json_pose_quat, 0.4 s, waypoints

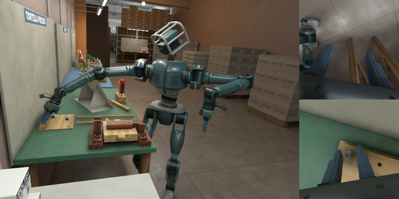R 583 -660 856, 52 -22 -82, -42 -91 -2, 24. L 397 315 937, 1 -1 -100, 100 -4 1, 56. Base. Camera 1474 273 1387, -92 -26 -29, -29 95 8
{"right": {"position": [0.583, -0.660, 0.856], "rotation": [0.055, 0.932, -0.210, 0.291], "gripper": 0.024}, "left": {"position": [0.397, 0.315, 0.937], "rotation": [0.007, 0.723, 0.691, 0.002], "gripper": 0.056}, "base": [0.000, 0.000, 0.000]}

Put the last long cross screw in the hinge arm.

{"right": {"position": [0.584, -0.660, 0.853], "rotation": [0.056, 0.932, -0.208, 0.290], "gripper": 0.009}, "left": {"position": [0.397, 0.315, 0.936]}}
